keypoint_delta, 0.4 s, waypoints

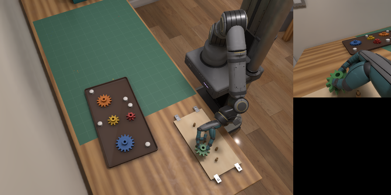R 213 942 395, -17 57 -80, -98 0 20, 10, tips 13 23 104, 13 54 105, 6 37 54. Base. Camera 1010, -1 83 56, 100 1 0

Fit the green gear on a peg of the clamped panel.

R503478484545502504564501489t501512497i502490497m500500499 B500500500
